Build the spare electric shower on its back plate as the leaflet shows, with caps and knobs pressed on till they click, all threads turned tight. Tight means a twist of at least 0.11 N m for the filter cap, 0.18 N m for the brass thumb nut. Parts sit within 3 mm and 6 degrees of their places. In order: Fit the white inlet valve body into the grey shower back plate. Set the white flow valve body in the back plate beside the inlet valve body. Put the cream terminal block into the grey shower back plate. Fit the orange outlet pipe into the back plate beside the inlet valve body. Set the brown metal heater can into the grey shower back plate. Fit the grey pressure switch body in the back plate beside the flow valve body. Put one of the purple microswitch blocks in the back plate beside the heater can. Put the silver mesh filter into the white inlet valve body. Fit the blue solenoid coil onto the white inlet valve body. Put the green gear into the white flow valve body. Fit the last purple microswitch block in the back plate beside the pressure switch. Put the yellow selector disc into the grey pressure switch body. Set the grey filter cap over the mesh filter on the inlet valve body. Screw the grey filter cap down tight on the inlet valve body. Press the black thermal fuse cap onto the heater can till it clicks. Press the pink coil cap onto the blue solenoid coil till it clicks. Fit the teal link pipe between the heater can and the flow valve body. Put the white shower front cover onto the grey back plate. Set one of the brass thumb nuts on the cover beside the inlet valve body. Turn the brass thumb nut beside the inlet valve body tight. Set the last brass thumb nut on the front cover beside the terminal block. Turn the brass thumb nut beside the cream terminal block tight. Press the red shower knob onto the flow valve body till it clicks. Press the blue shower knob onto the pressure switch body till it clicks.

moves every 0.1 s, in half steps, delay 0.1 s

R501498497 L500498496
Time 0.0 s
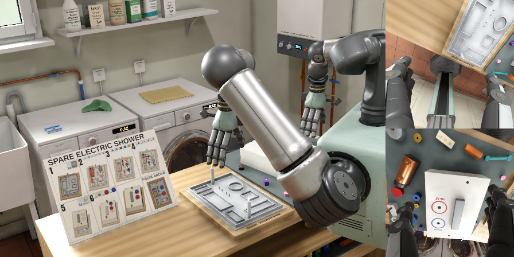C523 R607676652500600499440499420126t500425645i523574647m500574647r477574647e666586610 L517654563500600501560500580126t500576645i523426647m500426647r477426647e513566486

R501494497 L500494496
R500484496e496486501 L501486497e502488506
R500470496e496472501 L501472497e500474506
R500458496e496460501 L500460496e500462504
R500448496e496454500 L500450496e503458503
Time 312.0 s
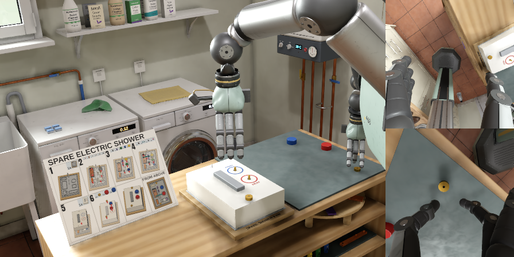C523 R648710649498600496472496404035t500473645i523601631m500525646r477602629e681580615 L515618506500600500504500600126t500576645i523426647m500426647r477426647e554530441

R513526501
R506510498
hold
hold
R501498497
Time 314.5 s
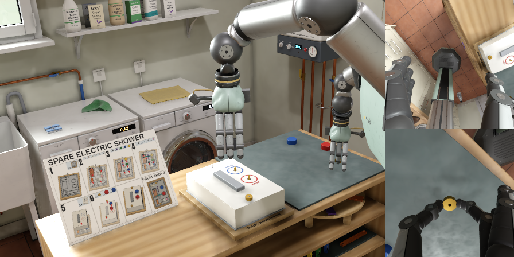C523 R626709647498600497469496405018t500481645i523586642m500517646r477583643e674583621 L515618506500600500504500600126t500576645i523426647m500426647r477426647e554530440

R379476483500504500500i500499500r500497501e435524543
R376476482500506500500i500496502e427526544
R379474483i500494503r500498500e420520543
R377476484500504500500e413520541
R377476484500506500500e405520537
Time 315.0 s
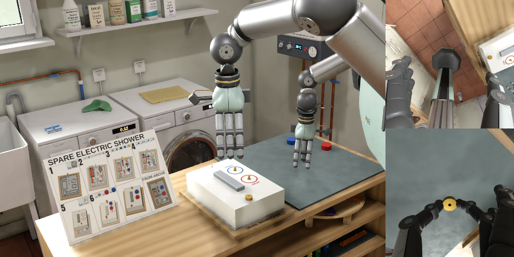C523 R592703643498600496465496407018t500481645i523581644m500517646r477578645e656589632 L515618506500600500504500600126t500576645i523426647m500426647r477426647e554530440

R379476483500506500500i500497501e400518531
R377474484501504502500e396516526
R377476484501504502500
R379474483500504500500
R379474483500506500500
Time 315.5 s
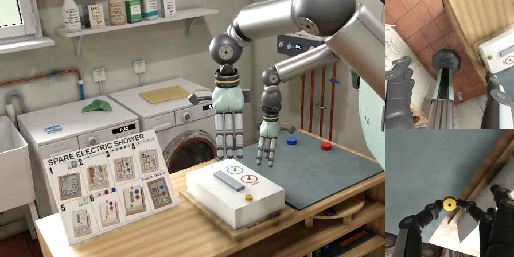C523 R561698639498600496461496408018t500481645i523578645m500517646r477578645e629594640 L515618507500600500504500600126t500576645i523426647m500426647r477426647e554531440

R376476482
R375476485502504499500
R379476485502506499500e378502475
R381478484501506502500e379498468
R387484484501504502500e387500459
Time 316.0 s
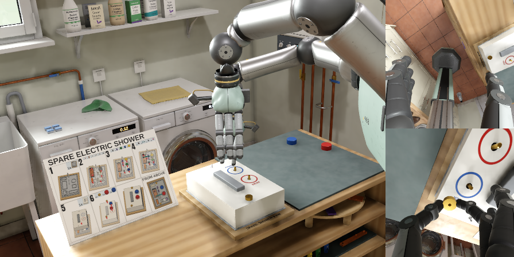C523 R523691635499600496455496411018t500481645i523577645m500517646r477578645e598596637 L515618507500600500504500600126t500576645i523426647m500426647r477426647e554530440

R405496486e396506455
R434510488501502502500
R463524492501502502500
R489524498
R500510500
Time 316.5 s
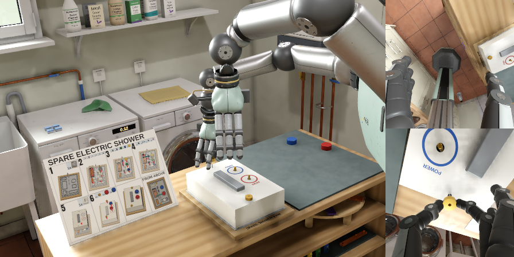C523 R504694632498600496454495412018t500481645i523577645m500517646r477578645e575598627 L515618506500600500504500600126t500576645i523426647m500426647r477426647e554530440

hold
hold
hold
R502502495502500499500
R504506492
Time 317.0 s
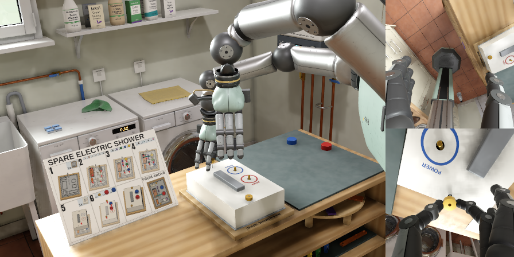C523 R504695632498600496454496412018t500481645i523577645m500517646r477578645e575598627 L515618506500600500504500600126t500576645i523426647m500426647r477426647e554530440

R504508494
R503506497
R503504497
R503502497
hold
